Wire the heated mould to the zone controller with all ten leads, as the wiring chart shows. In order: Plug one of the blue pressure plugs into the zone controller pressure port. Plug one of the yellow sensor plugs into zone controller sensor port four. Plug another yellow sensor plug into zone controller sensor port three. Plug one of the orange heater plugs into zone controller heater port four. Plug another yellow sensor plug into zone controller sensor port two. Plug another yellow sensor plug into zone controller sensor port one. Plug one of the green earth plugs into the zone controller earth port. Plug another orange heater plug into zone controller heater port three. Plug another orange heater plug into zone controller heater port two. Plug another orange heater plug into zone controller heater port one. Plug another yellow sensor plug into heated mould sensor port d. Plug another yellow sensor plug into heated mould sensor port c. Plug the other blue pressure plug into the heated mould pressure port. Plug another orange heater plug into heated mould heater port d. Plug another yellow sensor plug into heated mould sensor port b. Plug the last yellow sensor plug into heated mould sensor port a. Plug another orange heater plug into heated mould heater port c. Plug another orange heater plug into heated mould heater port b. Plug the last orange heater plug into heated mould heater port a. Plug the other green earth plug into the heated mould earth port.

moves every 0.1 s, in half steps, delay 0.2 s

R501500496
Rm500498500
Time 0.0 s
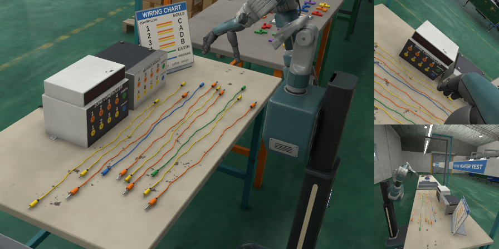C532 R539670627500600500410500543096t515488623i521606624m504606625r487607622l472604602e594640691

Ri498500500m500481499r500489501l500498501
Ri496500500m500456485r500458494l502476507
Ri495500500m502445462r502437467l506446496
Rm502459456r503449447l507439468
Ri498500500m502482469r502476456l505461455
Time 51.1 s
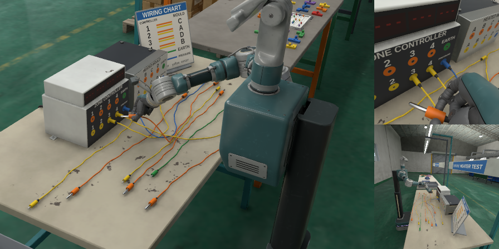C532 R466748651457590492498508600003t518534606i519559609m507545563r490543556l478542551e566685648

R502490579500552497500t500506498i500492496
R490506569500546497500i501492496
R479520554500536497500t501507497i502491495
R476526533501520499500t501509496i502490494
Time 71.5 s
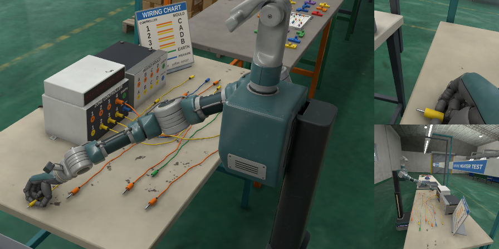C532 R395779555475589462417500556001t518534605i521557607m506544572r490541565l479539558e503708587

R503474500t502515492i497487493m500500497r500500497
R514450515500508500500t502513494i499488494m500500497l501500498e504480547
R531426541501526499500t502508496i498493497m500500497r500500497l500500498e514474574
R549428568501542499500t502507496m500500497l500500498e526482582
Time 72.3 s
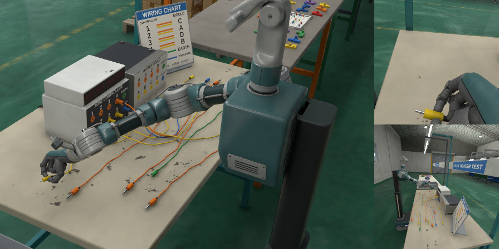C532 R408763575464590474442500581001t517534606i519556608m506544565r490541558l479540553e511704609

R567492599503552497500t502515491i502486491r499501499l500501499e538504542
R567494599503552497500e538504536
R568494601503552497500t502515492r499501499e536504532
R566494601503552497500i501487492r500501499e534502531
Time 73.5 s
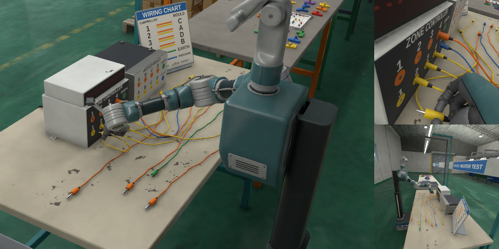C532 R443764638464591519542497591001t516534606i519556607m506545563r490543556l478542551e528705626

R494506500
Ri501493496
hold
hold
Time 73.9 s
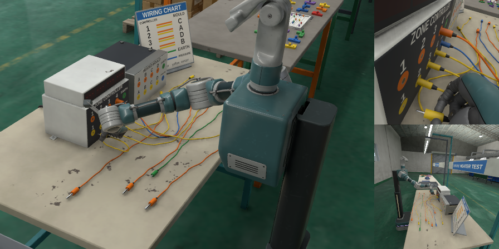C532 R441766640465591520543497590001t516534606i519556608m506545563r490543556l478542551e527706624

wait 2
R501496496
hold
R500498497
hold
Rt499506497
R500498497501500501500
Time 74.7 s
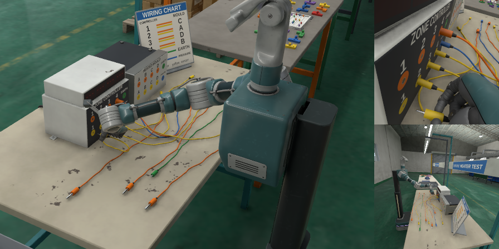C532 R441766639465591520543497590001t516534606i519556608m506545563r490543556l478542551e527706624

R496500499502504504500
R489504501503508505500
R485506502505510507500
R485504502505510507500
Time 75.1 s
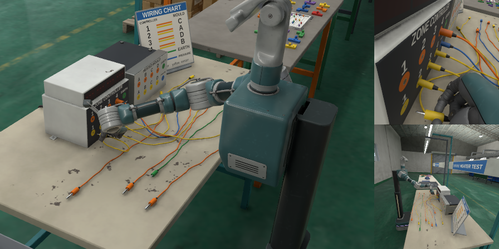C532 R440767640463590522546497589001t515534606i519556608m506545563r490543556l478542551e525707622

R487502502503506505500
R490500502
R492498503
R493498502
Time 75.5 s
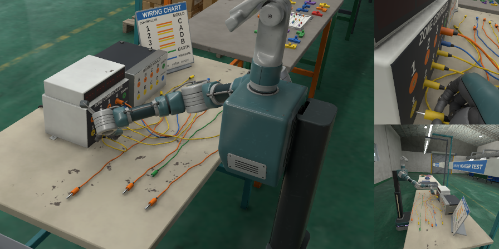C532 R437768641461588526550496586001t515534606i519556608m506545563r490543556l478542551e522707619

R496498499
Rt501508496i502491495
Rt501509496i502490494
Rt502511495i503488493
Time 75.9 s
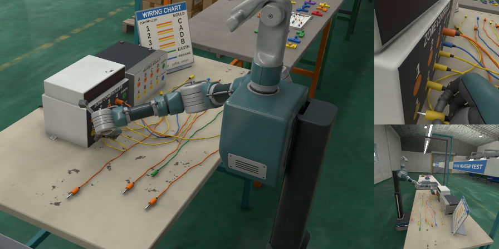C532 R436767642461588526550496586001t514534606i519556608m506545563r490543556l478542551e521707618

R500498497t503513493i503487491
R508498494t503514492i503485490
R518498489
R523496489498496496500t502512494i503487492
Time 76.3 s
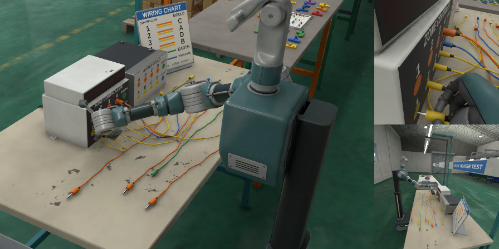C532 R436767641461588526550496586001t514535606i519556607m506545563r490543556l478542551e522707619

R522492490497490492500t501508496i501492495
R517492493497490492500t501506497i501493496
R514494494497492495500
R508496497498494496500
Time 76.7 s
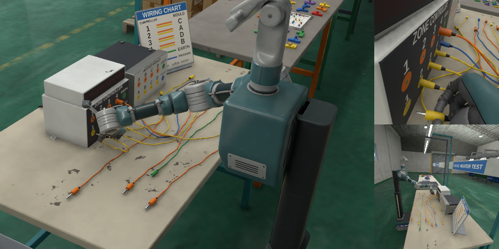C532 R440767640464590522545496589001t514535606i519556607m506545563r490543556l478542551e526707622

hold
R500498497500500500500
hold
hold
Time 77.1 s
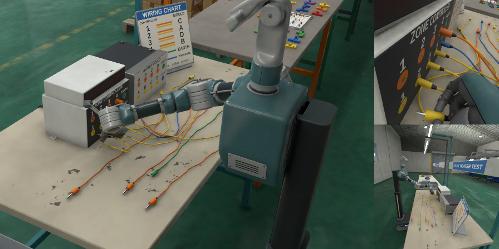C532 R441766639465591521543496590001t514534606i519556608m506545563r490543556l478542551e527707623

R496500499501506501500
R492502501502514504500e478496483
R487502499502516504500
R487500502502516504500
R489502501502516504500
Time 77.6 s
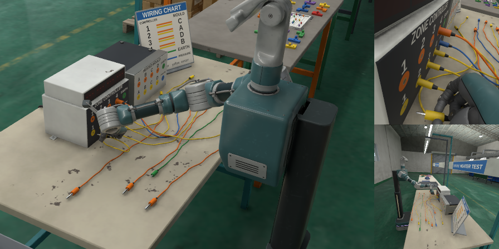C532 R440767640465590524549496587001t514534606i519556608m506545563r490543556l478542551e523706621

R490500502502514504500
R490500502503508503500
R490498502
R492498503
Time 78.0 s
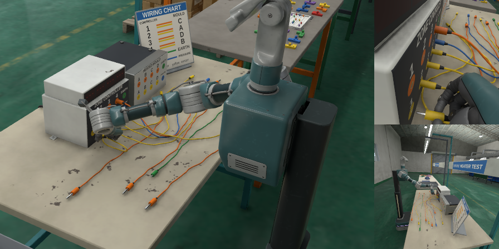C532 R437767641465589528558497581001t514534606i519556608m506545563r490543556l478542551e519707616

R493498502500500500500
R496498499
hold
hold
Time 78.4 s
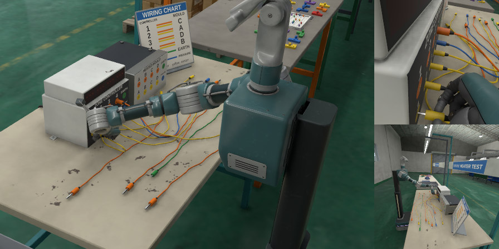C532 R435767642465589529559497581001t514535606i519556608m506545563r490543556l478542551e517706615

Rt502508496i502490494
Rt502512494i503488492
R496498499t503518489i504482487
R492498501t504522486i505479484
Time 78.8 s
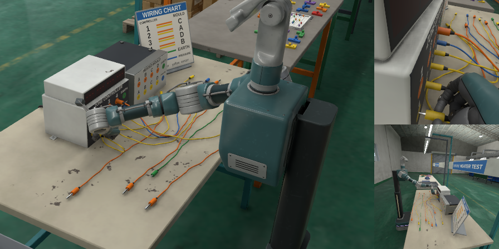C532 R435767642465589529559497581001t514535606i519556607m506545563r490543556l478542551e517706615

R490498499t504523486i505478483
R489498498t505522486
R489498498
R487498497
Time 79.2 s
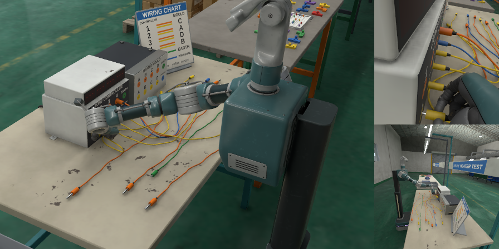C532 R434767642465589529559496581000t513536606i519556607m506545563r490543556l478542551e516706613

R484498497
R481498497
R483498495
R480498496
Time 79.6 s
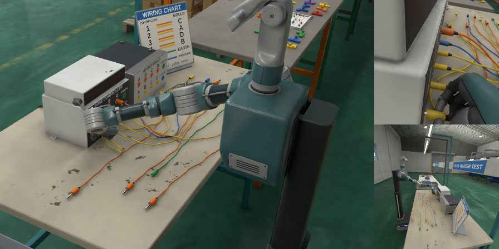C532 R433767643466589529559496580000t513536605i519557607m506545563r490543556l478542551e514705611

R476498497
R472498499t508521486i505478484
R473498497
R477498499
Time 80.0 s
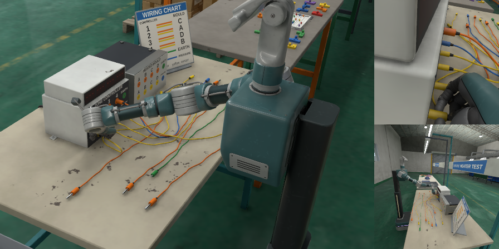C532 R432767643466589529560496580000t511537604i519557607m506545563r490543556l478542551e512705609

R486498501
R496498504
R497498503
hold
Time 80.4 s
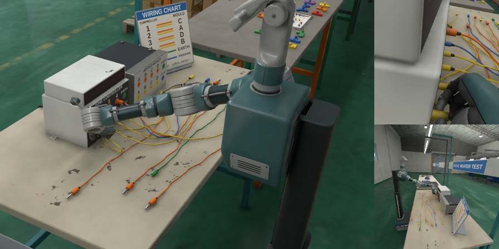C532 R432767643465589529559497581000t511538604i518557607m506545563r490543556l478542551e513705610

hold
R498498496t509521487
R505498494t508515493i503484490m500500502r500499502l500499501
R505498494t507502500i501497497m500499506r500499503l500499503
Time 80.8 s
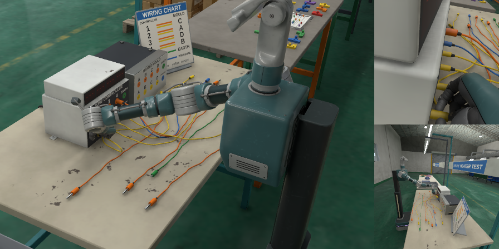C532 R432767643465589529559497581000t511537604i519557607m506545563r490543556l478542551e514706611

R507496493t505492502i499508500m500497509r500498508l501497506
R511484491t505490503i498510500m500499508r500498507l501498507
R519470490500498500500t503490502i498509500m500500506
R537460485500482500500t501496500i499504500m500501503r500499503e546490560
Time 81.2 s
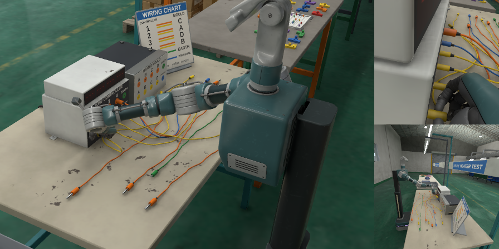C532 R432767642465589529558497581004t516533606i519561607m506542570r490541562l479539556e516706613

R552460477500466500500t500500499i500500501
R564472474499456499500i500499500
R568490469499450499500i500499500
R570500466499446499500
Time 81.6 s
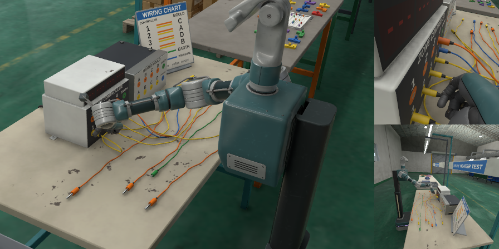C532 R440759639460589523544497590013t518527607i517567608m506543574r490540566l479539559e530704628

R570502466497446500500e600478556
R569502468497446500500
R568500469499446501500
R568500469500446500500
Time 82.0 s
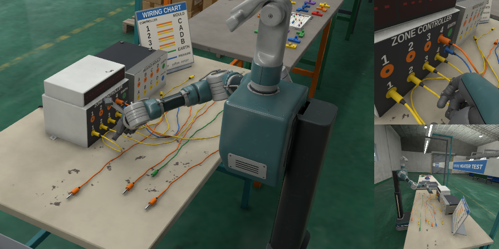C532 R455759632455589505506498600012t518527606i517567608m506543574r490540566l479539559e552700640

R568502469499448499500
R566502468497448500500
R566502468497446500500e583450518
R566502468499446501500
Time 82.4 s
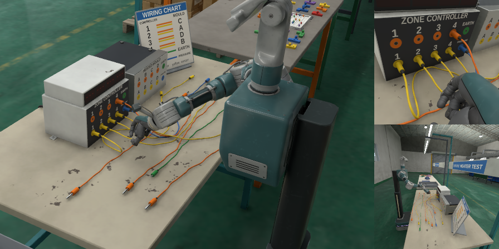C532 R469760626457590487467498595012t518527606i517567608m506543574r490540566l479539559e571693646

R565502469499448501500
R563506468497448500500
R562510467497446500500
R549522466499452501500
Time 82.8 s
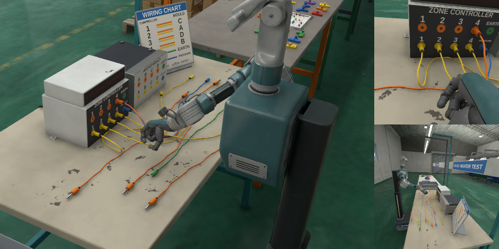C532 R484761619466589471433499575012t518527606i517567608m506543574r490540566l479539559e587684648

R533534465500462500500
R515536474499478499500
R503530481
R499518489500498500500
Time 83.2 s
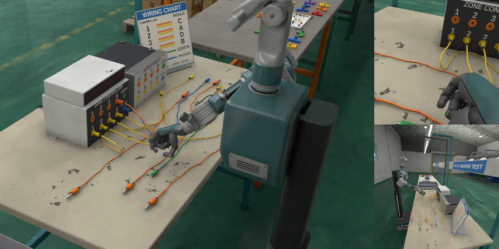C532 R493766612477589461413500549012t518527606i517567608m506543574r490540566l479539559e591682647

hold
hold
R492510488
R482522476
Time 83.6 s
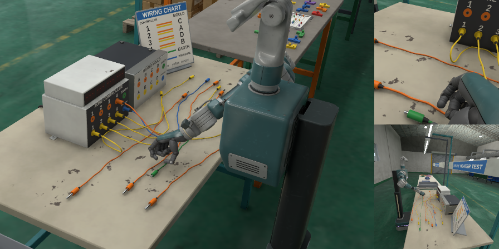C532 R493770610478589460412500548012t518527606i517567608m506543574r490540566l479539559e590684647

R478532470
R481532473
R489528479
R494520489e484514497
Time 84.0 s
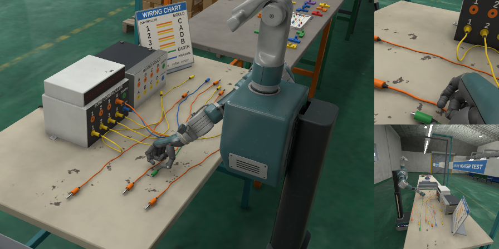C532 R490775606478589460412500548012t518527606i517567608m506543574r490540566l479539559e584691646

R500512494
hold
hold
hold
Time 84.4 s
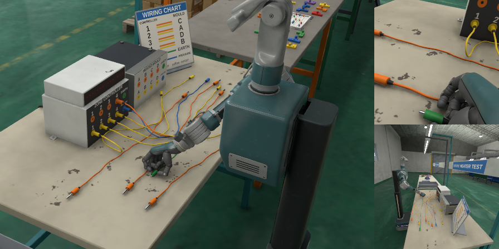C532 R488779604478589460412500548012t518527606i517567608m506543574r490540566l479539559e582693646

R500498497t500504500i501495500
R498500496
Rt500504500i501495500
R501502496i500495500
Rt500502500i500495500
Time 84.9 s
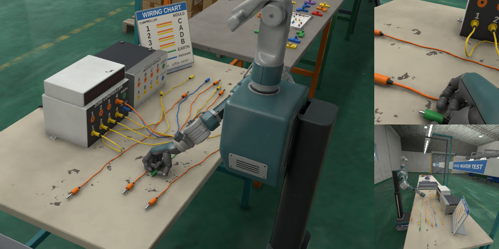C532 R488779604478589460412500548007t518531606i518562608m506543574r490540566l479539559e582693645

Rt500502500i500495500
Ri501495500
R501498499t500504497i501494497m500500499r500500499
R501484499t501511494i502489493m500500497r500500497l500501498
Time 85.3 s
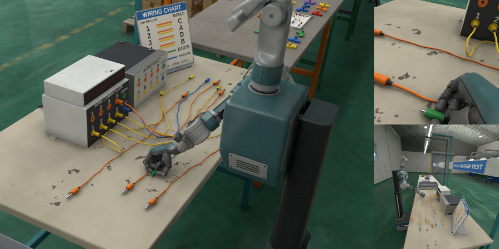C532 R488779604478589460412500548003t518533607i518558608m506543574r490540566l479539559e582693645

R500464503500504500500t502517491i503485490l501500497
R496434520499520499500m500500497r500500497l501501497
R491412543496538496500m500500497r500500497l501501498
R487416566494548495500m500500497r500500497l500500498
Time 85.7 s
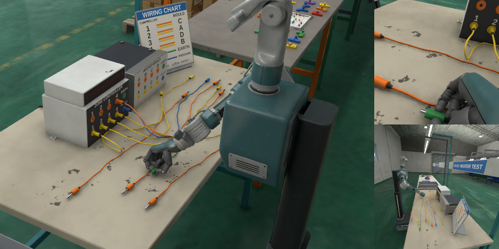C532 R488774605477589461414500550001t518534606i519557608m506543571r490540563l479539557e584689646

R482432583494552495500m500500497r500500497l500500498
R479448593496552496500
R478460601496552496500m500500497r500501497l500501498e493480505
R478470603494554495500
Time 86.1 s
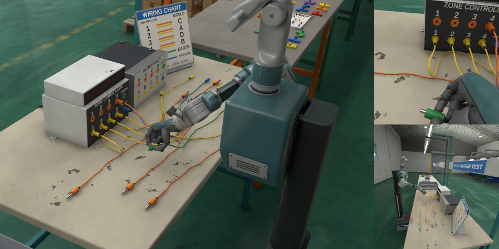C532 R484757621466588467437505578001t518534606i519557608m506543568r490540560l479540554e587682648

R477476605494554495500m500500497l500501498
R477478605496554496500
R477480608496554496500m500501498r499501499
R475480606494554495500
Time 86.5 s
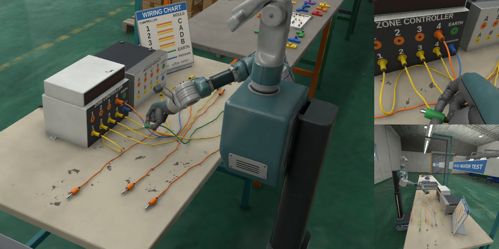C532 R479751644458588477473511595001t518534606i519557608m506543565r491541557l479541552e583681649

R475480606494554495500
R474482605497554495500m500501499r500502499l500501499e441504501
R472486604497552495500
R466502587497544497500
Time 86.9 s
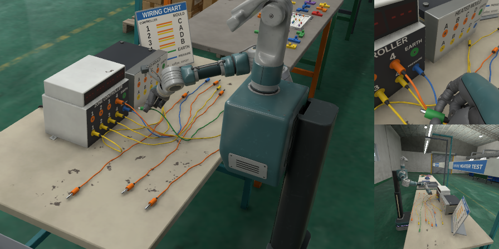C532 R474747668455589491513517598001t518534606i519557608m506544563r490541557l478541552e572682649

R463522566497536497500
R470526540500522497500
R478522518
R492512503
